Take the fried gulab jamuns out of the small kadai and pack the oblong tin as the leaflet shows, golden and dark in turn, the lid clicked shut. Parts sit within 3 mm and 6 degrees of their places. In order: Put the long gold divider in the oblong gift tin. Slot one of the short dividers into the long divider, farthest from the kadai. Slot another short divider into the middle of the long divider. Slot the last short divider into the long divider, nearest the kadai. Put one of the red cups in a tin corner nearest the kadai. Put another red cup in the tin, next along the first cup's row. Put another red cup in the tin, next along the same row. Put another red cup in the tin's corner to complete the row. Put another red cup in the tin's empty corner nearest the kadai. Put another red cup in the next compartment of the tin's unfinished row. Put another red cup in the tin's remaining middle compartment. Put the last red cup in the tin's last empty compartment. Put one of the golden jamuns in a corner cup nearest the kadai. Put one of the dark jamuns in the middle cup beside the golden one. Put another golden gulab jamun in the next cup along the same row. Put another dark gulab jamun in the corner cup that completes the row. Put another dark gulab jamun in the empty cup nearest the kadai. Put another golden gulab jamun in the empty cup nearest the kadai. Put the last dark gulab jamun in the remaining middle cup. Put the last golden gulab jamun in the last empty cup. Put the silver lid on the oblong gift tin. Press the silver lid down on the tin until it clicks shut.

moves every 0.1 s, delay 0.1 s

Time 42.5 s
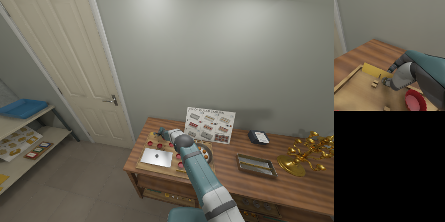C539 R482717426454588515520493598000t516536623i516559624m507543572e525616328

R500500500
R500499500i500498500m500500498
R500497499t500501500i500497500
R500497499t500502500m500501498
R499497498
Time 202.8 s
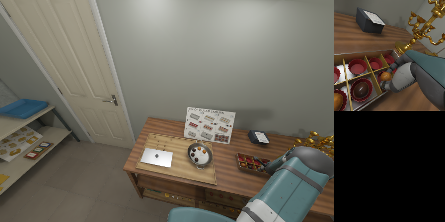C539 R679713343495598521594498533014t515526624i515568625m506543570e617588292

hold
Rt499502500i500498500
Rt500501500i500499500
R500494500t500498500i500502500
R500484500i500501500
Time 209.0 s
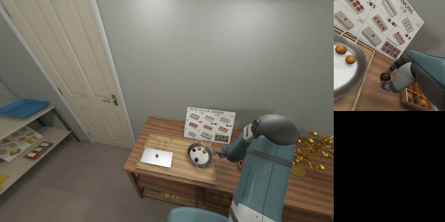C539 R610696360500600506551495586014t515526624i515566625m507544569e581562303

R573500481500516500500
R573500481501515500500
R573500481501515500500
R572500481500514500500
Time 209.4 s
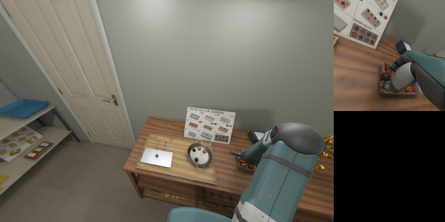C539 R639696353501600506569495572014t515526624i515566625m507544569e594565297

R572501480500513500500
R572501480501512500500
R571501481501512500500
R564504483501510500500
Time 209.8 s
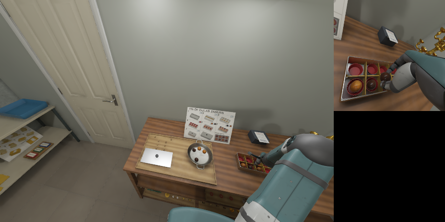C539 R668696346501600507582496557014t515526624i515566625m507544569e606571292

R556509485501508499500
R544511487501506499500
R533511490501505499500
R518507494
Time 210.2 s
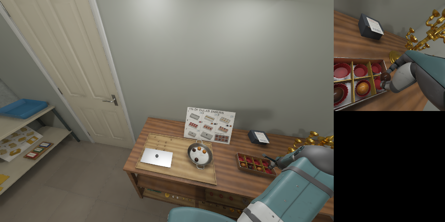C539 R689699340501600507588495548014t515526624i515566625m507544569e616581288

hold
R501501499500500500500
hold
hold
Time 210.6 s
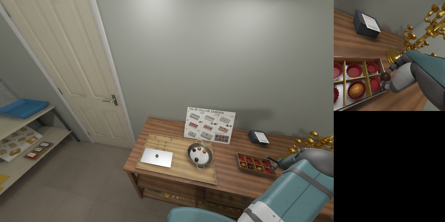C539 R693700340502600508588495546014t515526624i515566625m507544569e618584288

hold
hold
R500510500
R500520500
R500523500
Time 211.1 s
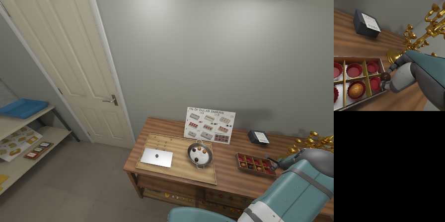C539 R693702340502600508588495546014t515526624i515566625m507544569e619585288

R500521500
R500517500
R500513500
R500507500
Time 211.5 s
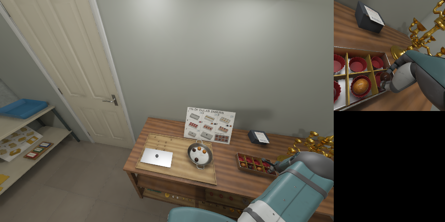C539 R693711340502600507588495546014t515526624i515566625m507544569e621592290

hold
R500500499
hold
R500500500
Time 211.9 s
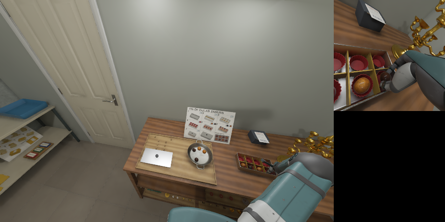C539 R693713340502600508588495546014t515526624i515566625m507544569e621593290

hold
Rt499502500i500498500
Rt499500500i500499500
Rt500498500i500502500
hold
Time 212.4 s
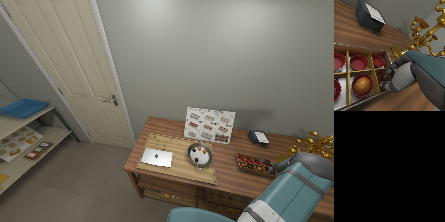C539 R693713340502600508588495546015t514525624i515567626m507544569e621593290

hold
hold
R500495500
R500486500
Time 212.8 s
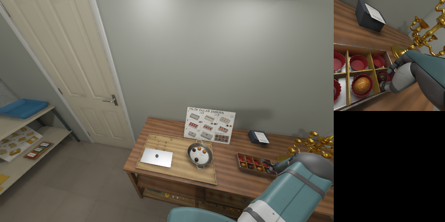C539 R693713340502600508588495546017t515524624i515568626m507544569e621593290

R498474500i500501500m500500502
R494465501
R481464506501499501500
R463471512501498502500m500500502
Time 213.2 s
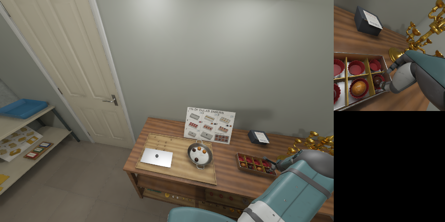C539 R692703340502600508588495547017t515524624i515569626m507544571e618585288

R448482517502496503500
R440492520502496504500m499500502
R438498521502495504500m499500502
R437500521502495504500
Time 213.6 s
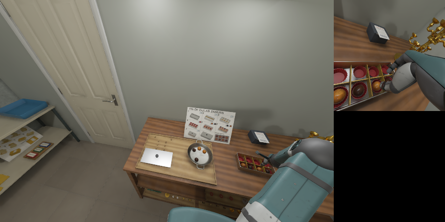C539 R672694346498599511586496550018t515524624i515570626m507544572e609573290

R436501521502494504500m500500501
R436501522502494505500
R436500522501493505500
R436500522501493504500
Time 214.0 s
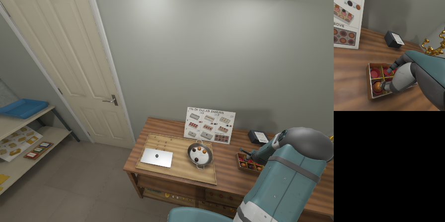C539 R646694354492599513582499557018t515524624i515570626m506544574e599567295

R435500522501492504500
R435500523501492504500
R435500522501492505500
R435501522501492505500
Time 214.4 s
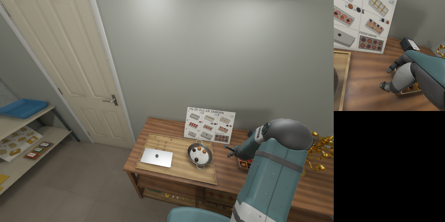C539 R620694362485598514575503566018t515524624i515570626m506544574e587564301

R436500522501491504500
R436500522500491504500
R439501521500492504500
R445504519500493504500
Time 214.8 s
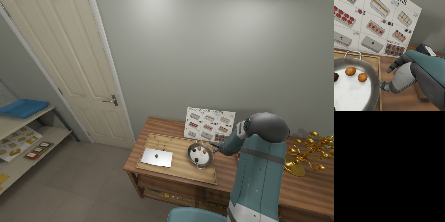C539 R593694370477597512566506575018t515524624i515570626m506544574e576563306

R454506515500494503500
R464507512500495502500
R476505508500497502500
R488502504
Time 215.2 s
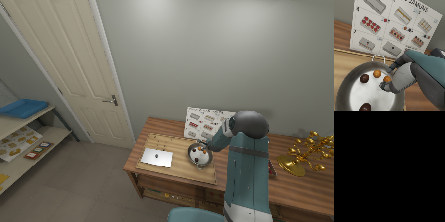C539 R574697377472596509558509581018t515524624i515570626m506544574e567565310

hold
hold
hold
R491505506500498500500t500497500i500502500
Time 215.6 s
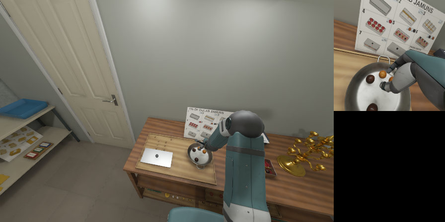C539 R571697378471595509557510581018t515524624i515570626m506544574e566565311

R483511511500496500500
R480519513500495500500i500502500
R482523512500496500500
R489525507
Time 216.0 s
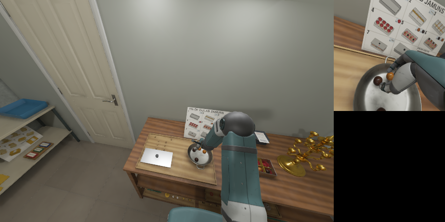C539 R565703382471595507553510584021t515521624i515572626m506544574e563569315

R495524502501499500500
R499520500
R500514500
R500508500
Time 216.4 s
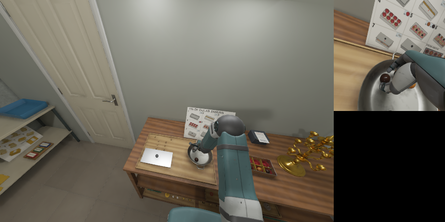C539 R563712383471595507551510585022t515521624i515572626m506544574e562578320

hold
hold
hold
Rt501505500i500494500
hold
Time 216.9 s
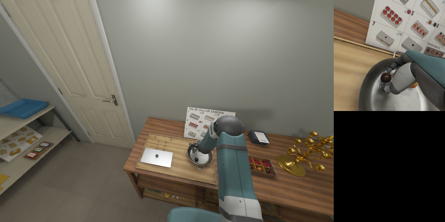C539 R563713383471595507551509585022t515521624i515572626m506544574e562579321

Rt500505500i500494499
Rt500501500
Rt500502500i500496499m500500499
Rt500503499m500500498
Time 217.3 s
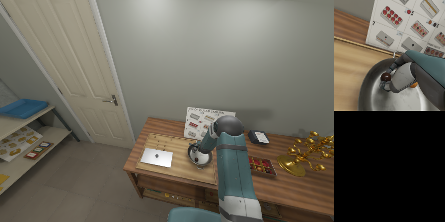C539 R563713383471595507551509585016t515524624i515567625m506544574e562579321

R500494500m500500497
R500484500m500500497
R503472499
R508461498500502500500
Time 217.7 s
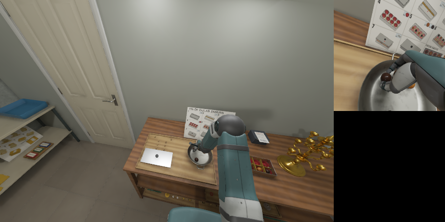C539 R563709383471595507551509585015t515525624i515566625m506544571e562577320

R524463495499505500500
R545475491499510500500
R561488487500513500500
R568496486500514500500
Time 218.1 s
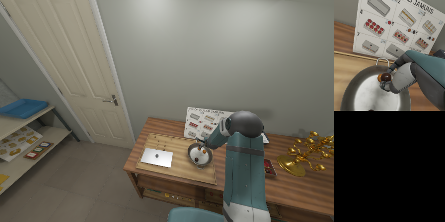C539 R576696380471595510560510579015t515525624i515566625m506544570e566566312

R570499485500515500500
R571500484500515500500
R572500484500514500500
R572501484500514499500
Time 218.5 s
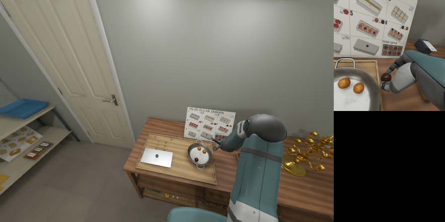C539 R604695375474595516575510565015t515525624i515566625m506544570e579566307

R572501484500514499500
R572500483500513500500
R568502484500512500500
R561505486500510499500
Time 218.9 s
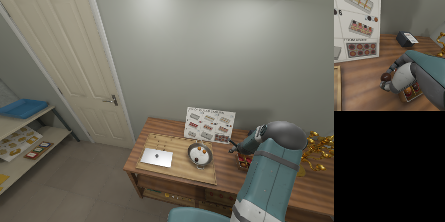C539 R634696369477595521587510549015t515525624i515566625m506544570e592569303

R551509488500508499500
R540510490500506499500
R526508493500504500500
R513504496
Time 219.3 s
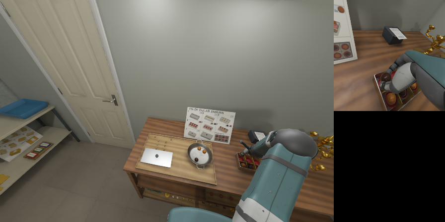C539 R653699365480595523591510539015t515525624i515566625m506544570e602576300

hold
hold
R500500499
hold
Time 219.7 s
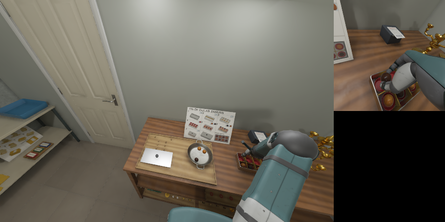C539 R655700364480595523592510538015t515525624i515566625m506544570e603577300

R500501500
R501510500
R501519499
R501523499
R500522499
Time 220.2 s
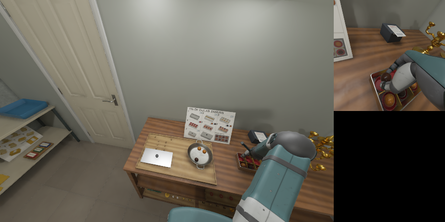C539 R655704364480595523592510538015t515525624i515566625m506544570e605580301

R500518500501500500500
R500513500
R500507500
R500502500
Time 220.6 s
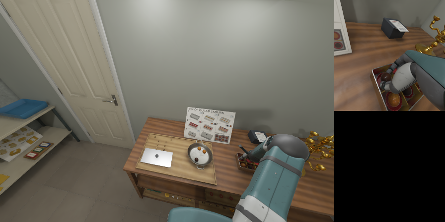C539 R655712364480595523592510538015t515525624i515566625m506544570e607586303

R500500500500500500500
hold
Ri500498500m500500499
Rt500501500i500499500
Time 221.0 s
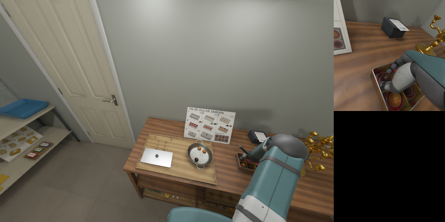C539 R655712364480595523592510538015t515525624i515566625m506544570e607586303

Rt500499500i500501500m500500501
Rt500497500i500502500m500500501
Rt500498500
hold
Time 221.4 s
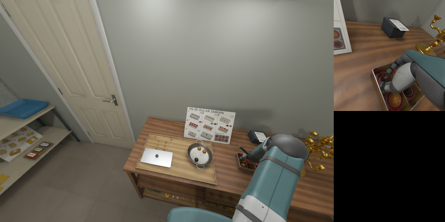C539 R655712364480595523592510538018t515523624i515568626m506544570e607586303

R500499499t500501500i500502500m500500501
R500491500m500500502
R500481500t500501500m500500502
R496470501500499500500t500499500i500501500m500500502
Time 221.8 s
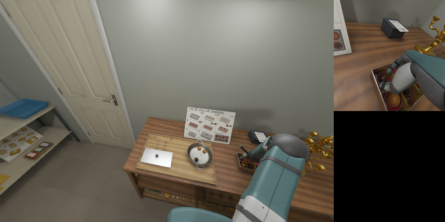C539 R655710364480595523592510538019t515523624i515570626m506544572e606585303

R490465501500498499500m500500502
R473468505501494498500
R456476508501490497500
R443487511501487496500
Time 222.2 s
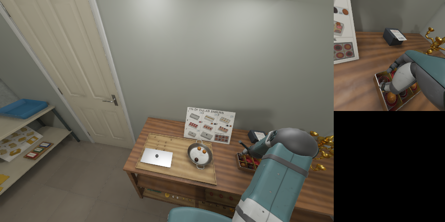C539 R647697366481596523590507543020t515522624i515571626m506544574e601574300

R438495512502485495500
R436500513502484495500
R435501513502484495500
R435500513502484496500
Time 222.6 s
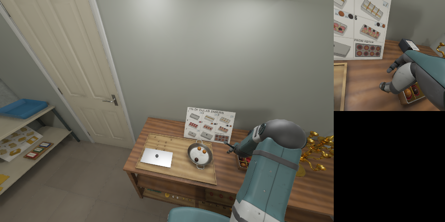C539 R622694370484596522579499562020t515522624i515571626m506544574e590567303

R436500513503485496500
R442503511503486497500
R450506510502487497500
R460507508502490498500
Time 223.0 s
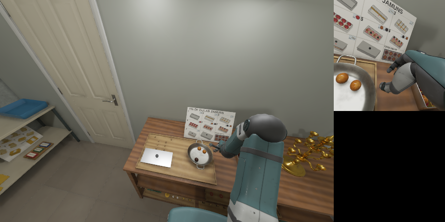C539 R598695374485596522563492577020t515522624i515571626m506544574e579566307

R469506506502492498500
R482504503
hold
R498500501
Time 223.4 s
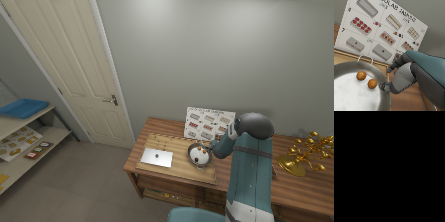C539 R588697376486596522555489583020t515522624i515571626m506544574e574567310

hold
hold
hold
R494507504500499500500t500499501i500502500
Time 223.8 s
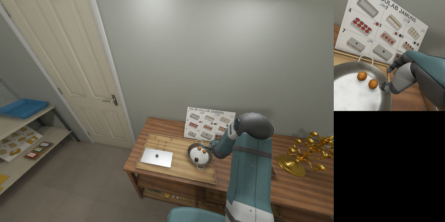C539 R588697376486596522555489582020t515522624i515571626m506544574e573567311

R489515507500497500500
R489522507
R493525505500498500500
R496524501
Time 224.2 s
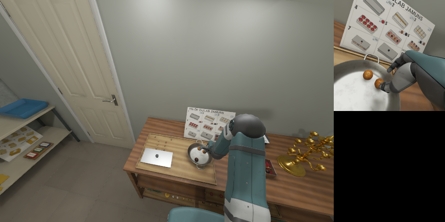C539 R584704378485596522553489584022t515521625i515573626m506544574e573572314

R498521500
R499517500
R500512500
R500507500
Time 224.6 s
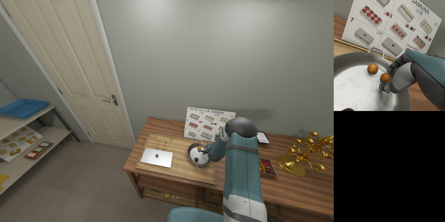C539 R583712379485596522552489585022t515521625i515573626m506544574e573580319

hold
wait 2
Rt501508500i500494500
hold
Rt500507499i500494499
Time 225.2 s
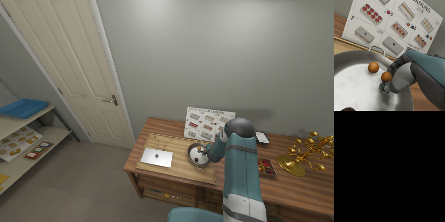C539 R583713379485596522552489585020t515523625i515572626m506544574e573581320

Rt500502499i500498499
Rt500504499i500495499m500500499
Rm500500497
R500494500
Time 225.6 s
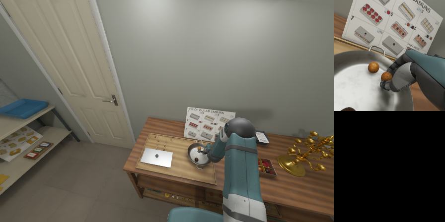C539 R583713379485596522552489585015t515527625i515569625m506544574e573581320

R500485500m500500497
R503473499
R506463498500501500500
R520464496499504500500
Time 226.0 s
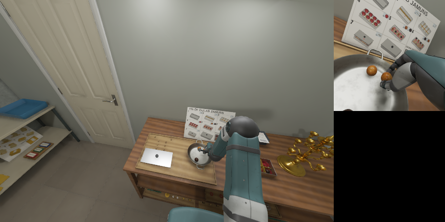C539 R584707378485596522552489584014t515527625i515568626m506544570e573576317

R540473492499509501500
R557486489499512501500
R564495487499513500500
R567499486499513500500
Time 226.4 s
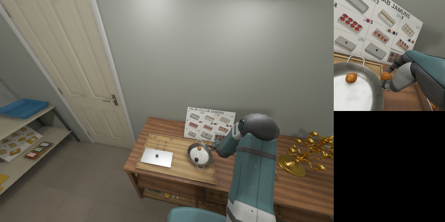C539 R598696376487597522562490578014t515527625i515568626m506544570e578567309

R568499486499514500500
R569500486499513500500
R569501485499513500500
R569500485499512500500
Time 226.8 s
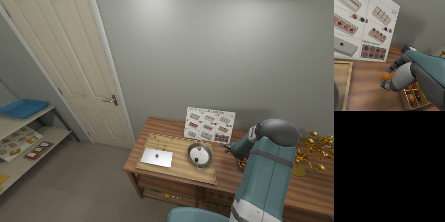C539 R626696371490597523576492565014t515527625i515568626m506544570e590569304

R568500485499512500500
R564502485500510500500
R557506486500509500500
R547509489500507500500
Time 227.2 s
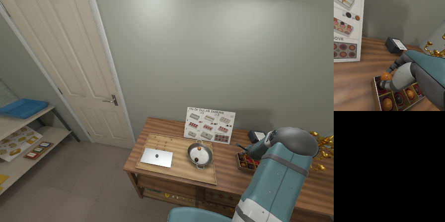C539 R653696365493597524586493551014t515527625i515568626m506544570e601574300

R536511491500505500500
R524509493500503499500
R512504496
hold
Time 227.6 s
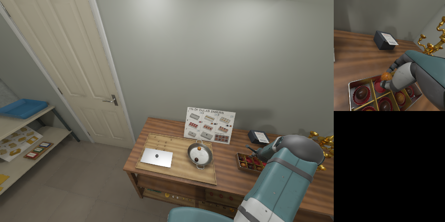C539 R668700362495597524589494544014t515527625i515568626m506544570e608581298

R500500499500500500500
hold
hold
R500510500
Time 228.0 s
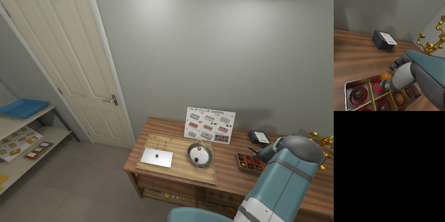C539 R669700361495597524590494544014t515527625i515568626m506544570e609581298

R500520500
R500524500
R500521500
R500517500
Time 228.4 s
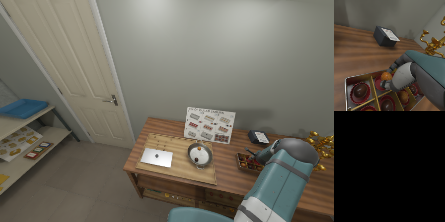C539 R669708361495597523590494544014t515527625i515568626m506544570e610586299

R500513500
R500508500
hold
hold
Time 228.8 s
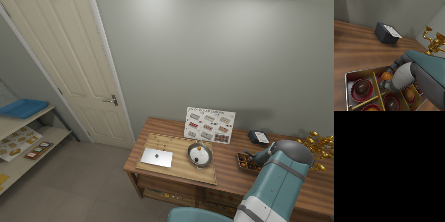C539 R669713361495597524590494544014t515527625i515568626m506544570e612591301

hold
Rt500503499i501497499m500500499
Rt500501500i500499500m500500499
Rt500499500i500501500m500500501
